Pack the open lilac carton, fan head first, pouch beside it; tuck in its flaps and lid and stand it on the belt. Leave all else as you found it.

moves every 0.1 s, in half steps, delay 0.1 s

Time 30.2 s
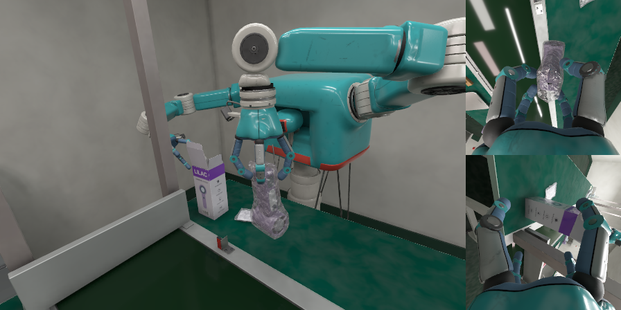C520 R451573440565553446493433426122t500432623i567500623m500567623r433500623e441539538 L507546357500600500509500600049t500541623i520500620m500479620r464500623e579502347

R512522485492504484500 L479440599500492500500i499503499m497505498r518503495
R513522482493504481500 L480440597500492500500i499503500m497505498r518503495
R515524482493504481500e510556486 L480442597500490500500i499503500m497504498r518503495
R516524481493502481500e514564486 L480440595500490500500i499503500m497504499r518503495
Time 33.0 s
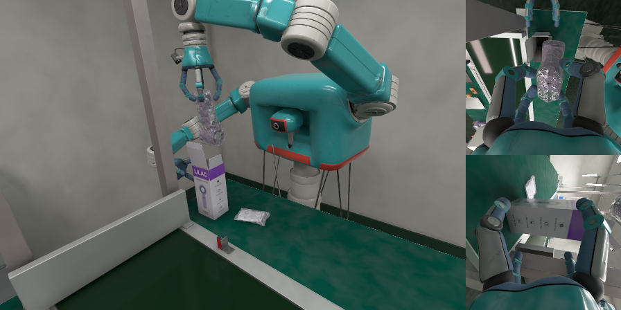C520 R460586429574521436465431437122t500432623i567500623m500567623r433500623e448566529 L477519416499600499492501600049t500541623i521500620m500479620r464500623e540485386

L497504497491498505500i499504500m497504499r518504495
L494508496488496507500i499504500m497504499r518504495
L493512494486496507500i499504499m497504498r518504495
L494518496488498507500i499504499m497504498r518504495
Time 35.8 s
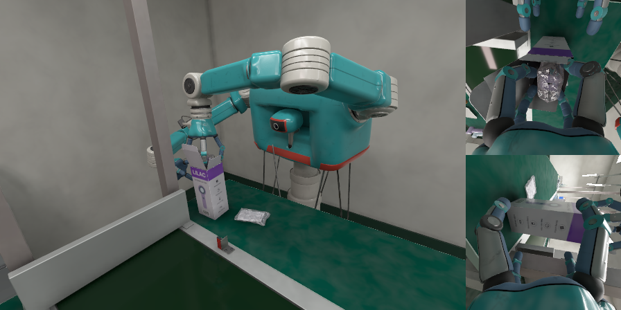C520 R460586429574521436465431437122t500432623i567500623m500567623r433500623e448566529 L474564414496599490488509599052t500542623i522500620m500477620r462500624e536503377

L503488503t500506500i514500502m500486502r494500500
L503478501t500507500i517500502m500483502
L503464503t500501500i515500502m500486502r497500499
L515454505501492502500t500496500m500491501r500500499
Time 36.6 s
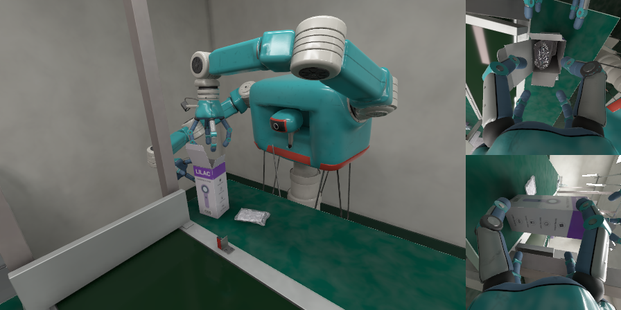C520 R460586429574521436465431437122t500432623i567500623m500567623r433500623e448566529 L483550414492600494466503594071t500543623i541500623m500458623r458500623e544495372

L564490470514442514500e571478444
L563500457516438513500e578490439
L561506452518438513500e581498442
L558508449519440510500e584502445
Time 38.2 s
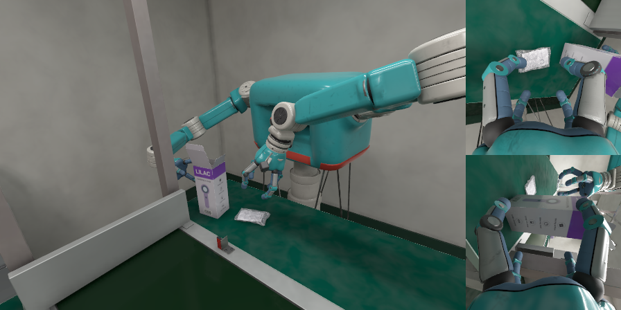C520 R460586429574521436465431437122t500432623i567500623m500567623r433500623e448566529 L512582400461591515415470457071t500543623i542500623m500458623r458500623e581508344

L503506501
hold
hold
R507498495500496500500 L497512503503502508500t500501500i502500501m500498501r498500501
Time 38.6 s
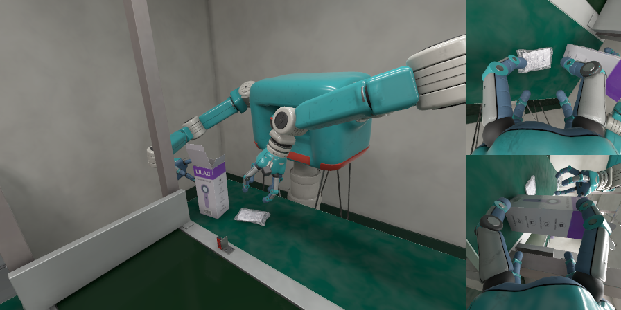C520 R460586429574521436465431437122t500432623i567500623m500567623r433500623e448566529 L512583400461591515415470456071t500543623i542500623m500458623r458500623e581509344

R513500489500490500500 L492528507506504515500t500510500i511500501m500489501r490500501
R518504480500486500500 L491544510508506521500t500518500i519500500m500482500r482500500
R523506476500484500500 L492552512508506523500
R531506476500488500500 L497552510506504515500i510500499e504556492
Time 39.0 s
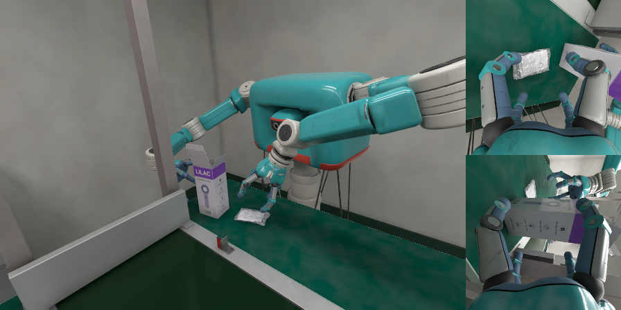C520 R463587425580521443471431434122t500432623i567500623m500567623r433500623e449566522 L509592403450584521418461458101t500558624i557500624m500443624r443500624e582520342

R536506476500492500500 L500544504
R537506478e507504478 L499534503501500502500
R536504476e507502485 L500524500
R534504481e506504487 L502516499
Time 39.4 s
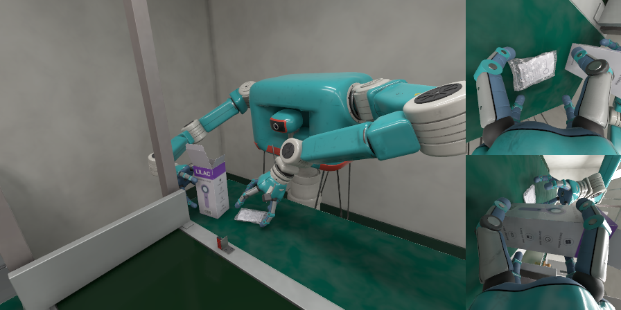C520 R471589420582521446473431433122t500432623i567500623m500567623r433500623e451567516 L509600403447582523419460458107t500561623i560500623m500440623r440500623e581527341

R523504487 L502508499
R511502494
L502506499
Lm500499500
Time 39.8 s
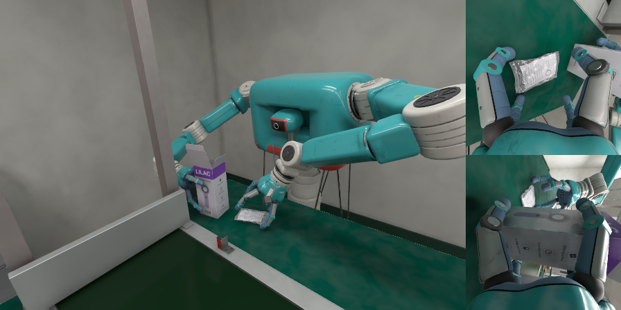C520 R474590418582521446473431433122t500432623i567500623m500567623r433500623e452568515 L509600403448582523419460458107t500561623i560500623m500440623r440500623e581527341

hold
Rt500504500i497500500m500497500r503500500 Lt500495500i495500501m500505501r505500500
Rt500505500i496500500m500496500r504500500 Lt500488500i487500500m500513500r512500500
Ri496500500m500496500r504500500 Lr513500500
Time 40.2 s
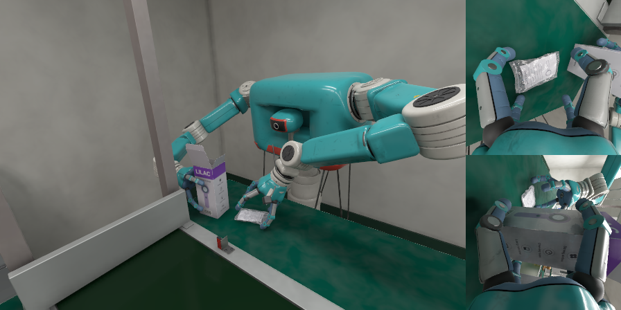C520 R474590418582521446473431433116t500436623i565500624m500565624r435500624e452568515 L509601403448582522419460458099t500556623i557500623m500444623r444500623e581527341

Rt500503500i496500500m500496500r504500500 Lt500492500i488500500m500513500r512500500
Ri496500500m500496500r504500500 Lt500496500i494500500m500506500r505500500
Rt500502500i496500500m500496500r504500500 L501498502t500496500i494500500m500506500r505500500
Rt500502500i496500500m500496500r504500500 Lt500495500
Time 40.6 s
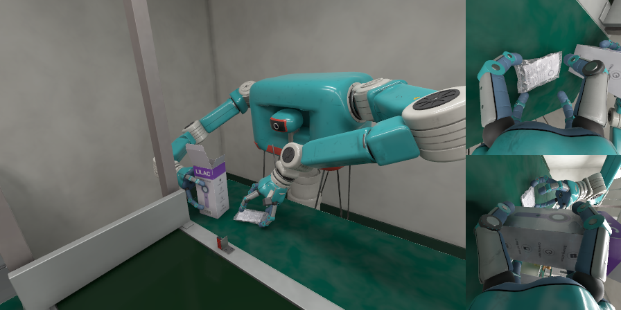C520 R474590418582521446473431433108t500439624i560500624m500560624r440500624e452568515 L509602403448582522419460458082t500547623i549500623m500452623r454500623e581528341

Rt500503500i496500500m500496500r504500500 Lt500499500
Rt500503500i496500500m500496500r504500500 Lt500497500i494500500
Rt500503500i496500500m500496500r504500500
Rt500503500i496500500m500496500r504500500 Lt500496499i494500500m500506500r506500499
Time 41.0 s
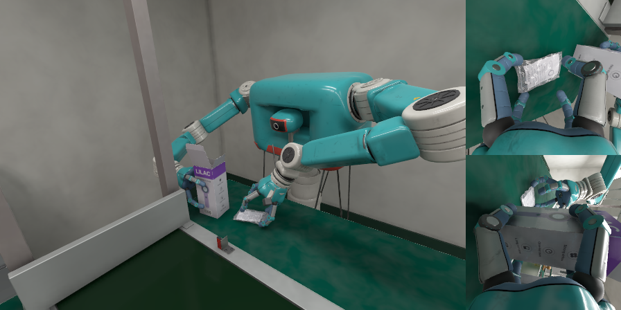C520 R474590418582521446473431433101t500442624i556500623m500556623r443500623e452568515 L509602403448582523419460458077t500544623i547500623m500453623r457500623e581528341

Rt500503500i496500500m500496500r505500500 Lt500492499i487500499m500513499r513500498
Rt500503500i501500500m500501500r499500500 Lt500488498i480500498m500520498r518500497
Rt500503500i501500500m500501500r499500500 Lt500502500i497500500m500503500r495500501
Rt500503500 Lr490500502
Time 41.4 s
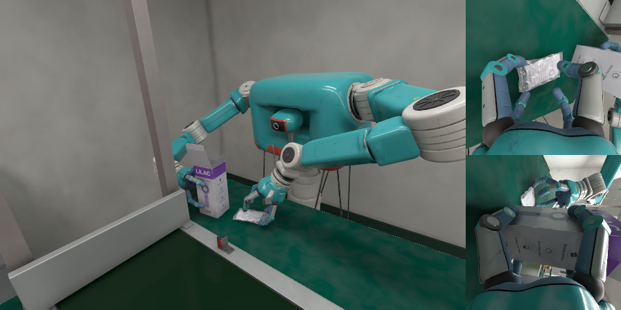C520 R474590418582521446473431433097t500446623i555500623m500556623r444500623e452568515 L509602403448582523419460458065t500535622i544500623m500457623r469500621e581528341

Rt500503500 Lt500508501i498500500m500501500
Rt500501500i497500500m500497500r504500500
Rt500505500i490500500m500489500r511500500
Rt500510500i482500500m500482500r518500500 Li497500500m500502500
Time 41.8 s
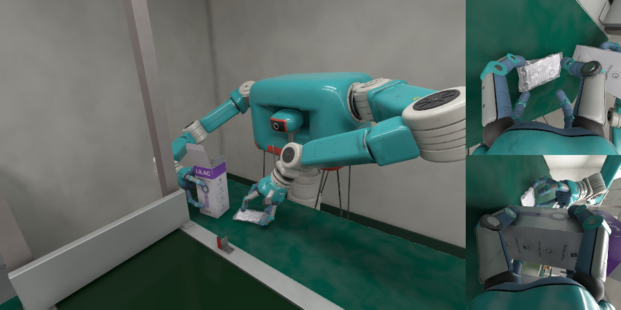C520 R474590418582521446473431433094t500447623i554500623m500554623r445500623e452568515 L509601403447582523419460458073t500543623i544500623m500456623r458500623e581528341

Rt500512500i482500500m500482500r519500500 Li496500500m500503500
hold
hold
Ri484500499 Li495500500
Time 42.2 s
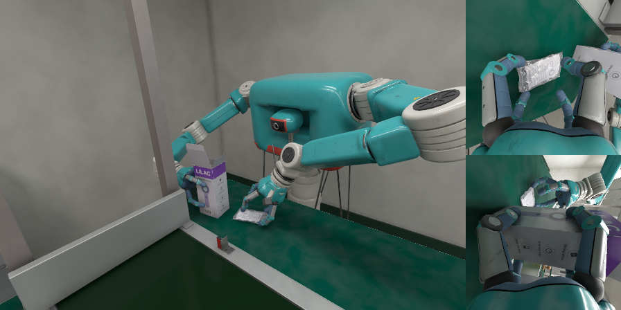C520 R474590418582521446473431433091t500448624i552500624m500552623r447500623e452568515 L509601403448582523419460458073t500543623i544500623m500456623r458500623e581528341

Lm500504500
hold
hold
L501496502
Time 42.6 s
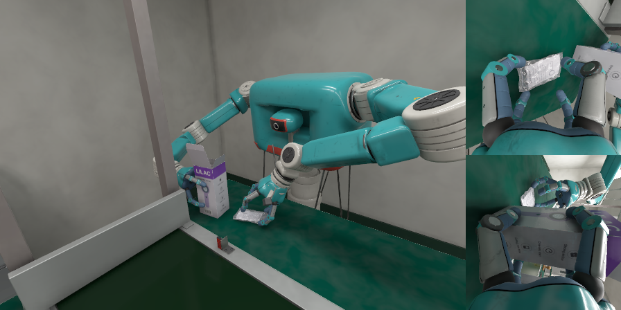C520 R474590418582521446473431433091t500448624i552500624m500552623r447500623e452568515 L509601403448582523419460458073t500543623i544500623m500456623r458500623e581528341

L501492502i495500500
L500484500
L502474499m500505500
L502466499i495500500
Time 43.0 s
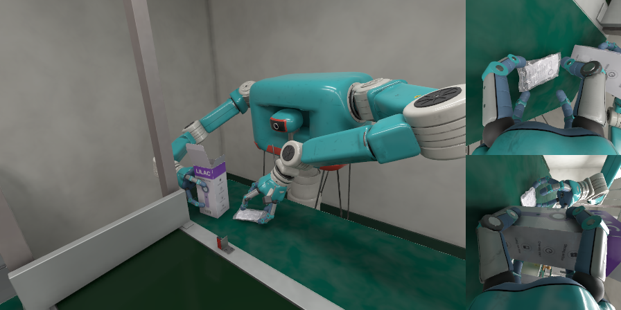C520 R474590418582521446473431433091t500448624i552500624m500552623r447500623e452568515 L509599403447582523419460458073t500543623i543500623m500456623r458500623e582526341

L502460499
L504452500496504500500
L506444500492508501500e508446504
Ri484499499r517499499 L509432501485516499500
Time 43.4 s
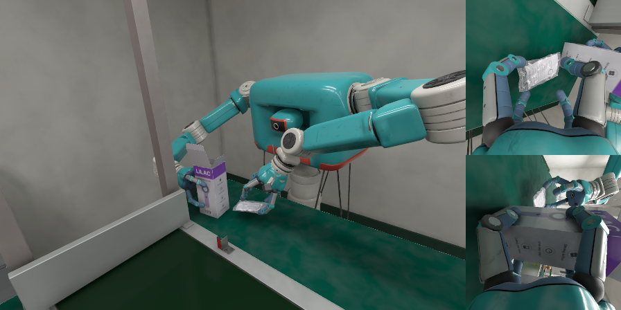C520 R474590418582521446473431433091t500448624i552500624m500552623r447500623e452568515 L510589402448583522418458461073t500543623i543500624m500456623r458500623e583518342

Ri484499499r517499499 L511422502478524498500m500506500
Ri484499499r517499499 L513412500471532498500
Ri484498499r517499499 L512406493467536497500
Ri484498499r517498499 L510406486468536495500m500506499e524426523
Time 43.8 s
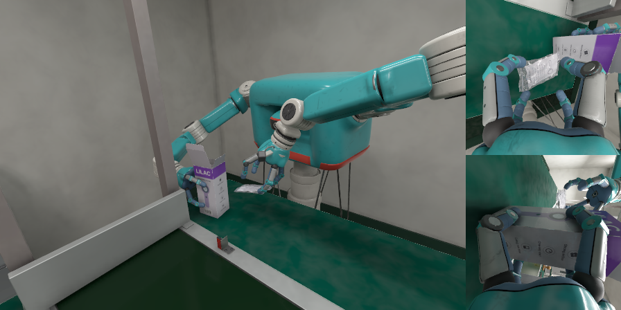C520 R474590418582521446473431433091t500448624i552500624m500552623r447500623e452568515 L512571402453587515412454489073t500543623i543500624m500457624r458500623e586501345

Ri484498499r517498499 L508406480471538491500i494500499e527438522
Ri484498499r517498499 L508406480473538491500e525450521
Ri484498499r517498499 L506410481471538491500
Ri484498499r517498499 L504420488470538494500
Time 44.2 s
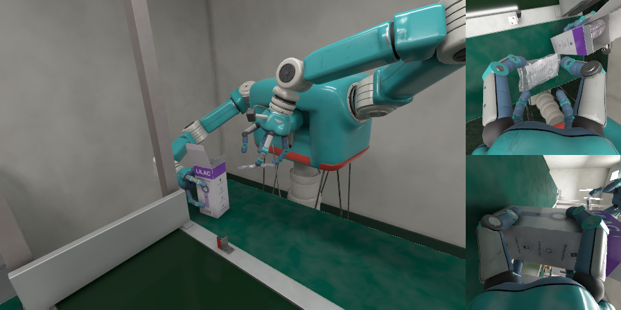C520 R474590418582521446473431433091t500448624i552500624m500552623r447500623e452568515 L514552397461592507411461523072t500543623i543500623m500457623r458500623e591490350

Ri484498499r517498499 L500430494468540495500m500506499
Ri484498499r517498499 L497440499466540495500
Ri484498499r517498499 L497446503465540498500
R502494499i484498499r517498499 L496452506465538498500
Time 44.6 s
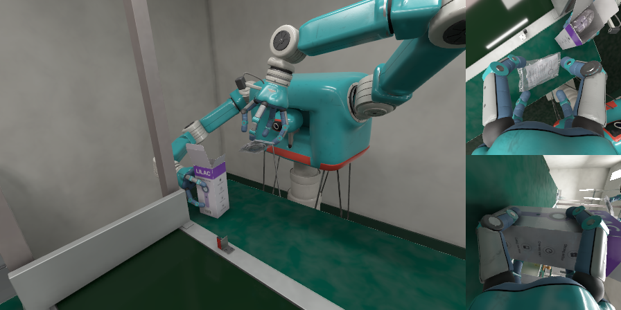C520 R474590418582521446473431433091t500448624i552500624m500552623r447500623e452568515 L513539396465593495422473556072t500543623i543500623m500457623r458500623e589484353

R508492497i484498499r517498499 L495458508463538499500e479470525
R515490490500504500500i484498499r517498499 L490472514461536499500i495500499e474468529
R528490483500506500500i484497499r517498499 L491484521458534501500
R540492475498510501500i484497499r517497499 L490492525458532503500
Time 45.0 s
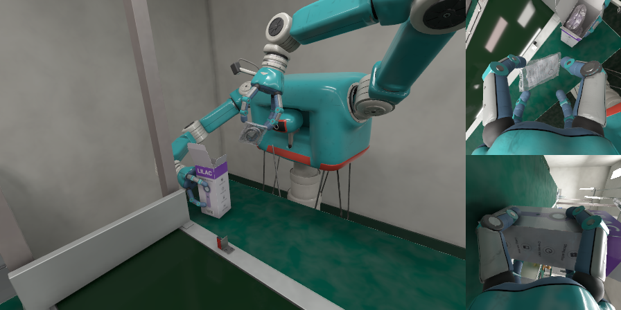C520 R477589416580521444472431433091t500448624i552500624m500552623r447500623e452569515 L511533398462590478440494580072t500543623i543500623m500457623r458500623e584477359

R550494469498512501500i484497499r517497499 L489498528458530503500
R553494465500514500500i484497499r517497499 L489502528456528501500
R553496465500512500500i484497499r517497499 L491506527456528501500m500505499
R553498465500510500500i484497499r517497499e508502482 L492510524456526501500
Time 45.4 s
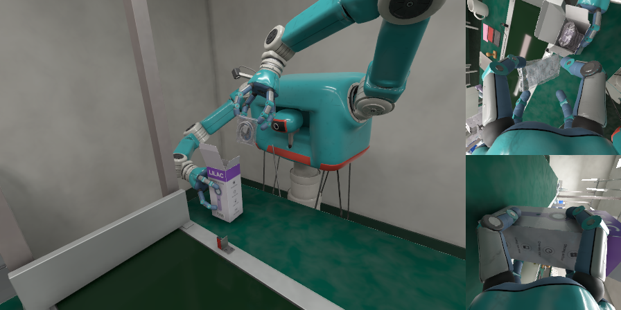C520 R488588408575521437466431436091t500448624i552500624m500552623r447500623e454571514 L508534403454579460459521589072t500543623i543500623m500458623r458500623e574472367

R551498466500510500500i484497499r517497499 L495516521453524500500
R541500472500508500500i484497499r517497499 L497518520453522500500
R531504480500504500500i484497499r517497499 L499520520458518501500
R517502489i484497499r517497499 L500514513468512499500
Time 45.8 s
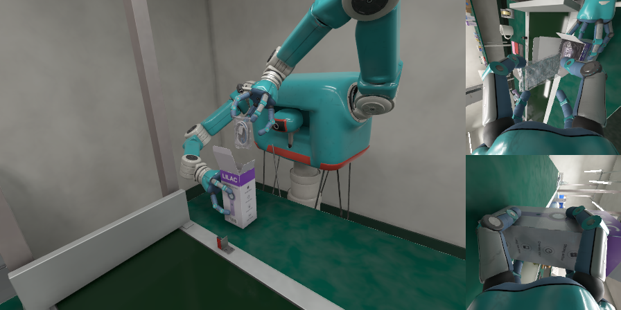C520 R497589402572521433462431438091t500448624i552500624m500552623r447500623e456572510 L507537407445563444473550582072t500543623i543500623m500458623r458500623e562469378

R507502495i484497499r517497499 L501508508480508499500e478494534
R502500499498502501500i484497499r517497499 L501502504489504500500
Rt500511499i484497499r517497499
Ri484497499r517497499
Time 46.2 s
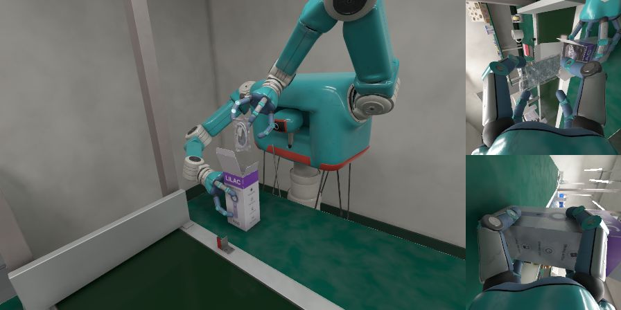C520 R497590401571520433462431439091t500449624i552500624m500552623r447500623e456573509 L507539408444557440477559578072t500543623i543500623m500458623r458500623e559468383

Ri484496499r517497499
Ri484496500r517497500
Ri484496500r517497500
Ri484496499r517496500
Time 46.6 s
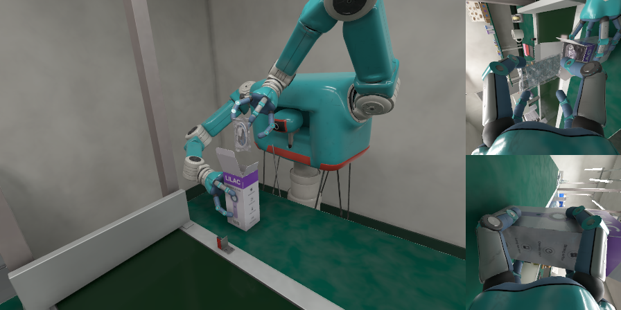C520 R497590401571520433462431439090t500449623i552500624m500552623r447500623e456573509 L507539408444557440477558578072t500543623i543500623m500458623r458500623e559468383

R501500502i484496499r517496500
Ri484496499r517496500
Ri484496499r517496500
Ri484496499r517496499
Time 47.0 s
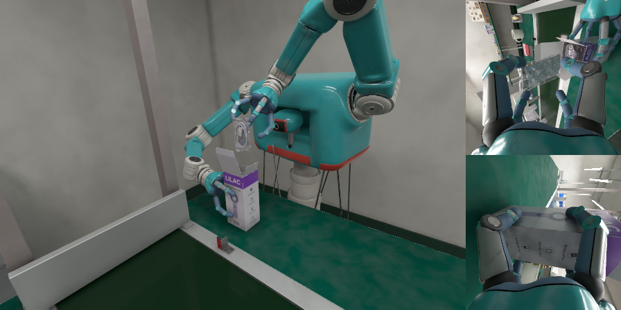C520 R497590401571520432462431439091t500449623i551500624m500553623r447500624e456573509 L507539408444557440477558578072t500543623i543500623m500458623r458500623e559468383

Ri484496499r517496499
Ri485496499r517496499 L504500505501498502500
Ri485496499r517496499 L506506511501496504500m500504500
Ri485496499r517496499 L509516512501494504500
Ri484496499r517496499 L509526512499492503500
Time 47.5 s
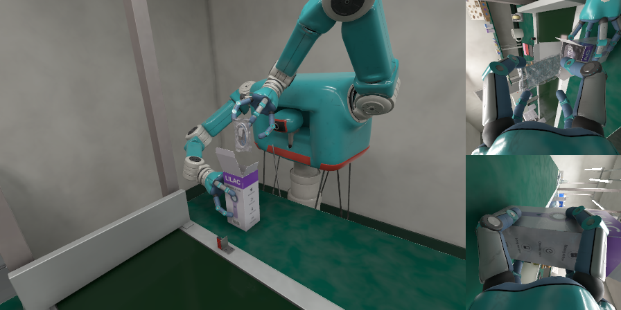C520 R497590401571520432462431439090t500449623i551500624m500553623r447500623e456573509 L508540409444557440474557578072t500543623i543500623m500457623r458500623e557469385

Ri485496499r517496499 L507534508
Rt500511500i485496499r517496499 L502536506m500505500
Ri485496499r517496499 L501536502
Ri485496499r517496499 L502538499
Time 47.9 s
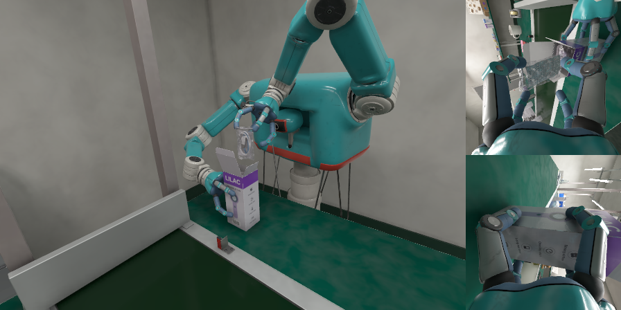C520 R497590401571520433462431439090t500449623i552500623m500553623r447500623e456573509 L508548410445556438471558577072t500543623i542500623m500457623r458500623e550472389

Ri485496499m499485499r517496499 L502542499502500499500
Ri485496499r517496499 L500546500504500499500
Ri485496499r517496499 L499550498503500497500e469530507
Ri485496499r517496499 L499552498503500497500
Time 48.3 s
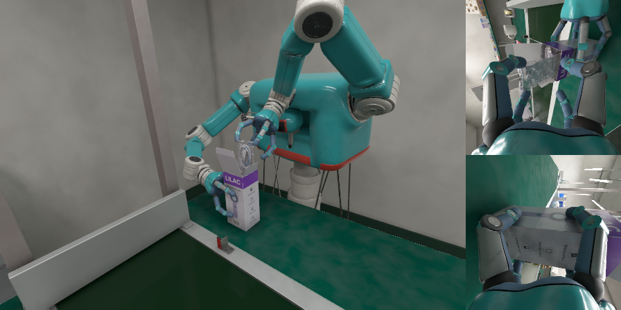C520 R497590401571520433462431439091t500449623i551500623m500553623r447500623e456573509 L508558410446557439472556578072t500543623i542500623m500457623r458500623e543479389

Ri485496499r517496499 L497548499503500497500i496500500m500505499
Ri485496499r517496499 L497540499
Ri485496500r517496500 L500530500502500499500
Ri485496500r517496500 L503520501502500499500
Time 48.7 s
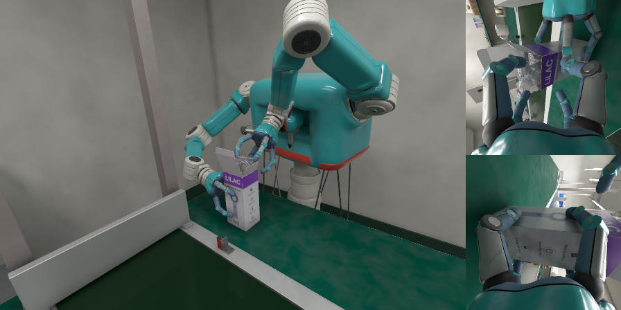C520 R497590401571520433462431439091t500449623i551500623m500553623r447500623e456573509 L508568409447559439473556578072t500543623i543500623m500458623r458500623e538485390

Ri485496499r517496499 L502510499
Ri485496499m499485500r517496499
Ri485496499m499485500r517496499
Ri485496499r517496499 L501498502
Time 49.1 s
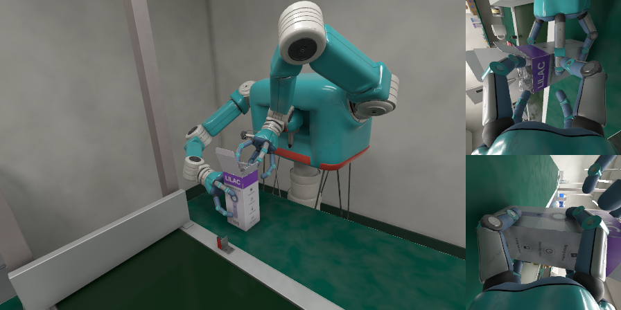C520 R497590401571520433462431439091t500449623i551500623m500553623r447500623e456573509 L508570409447560440473555579072t500543623i543500623m500458623r458500623e537487390

Ri485496499r517496499
Ri485496499r517496499 L501496502t500508500i504500500m500495500r491500500
Ri485496499r517496499 L503494501t500510500i508500500m500491500r489500500
Ri485496499r517496499 L502492499i509500500m500490500r491500500
Ri485496499r517496499 L500490500i507500500
Ri485496499r517496499 L501488502
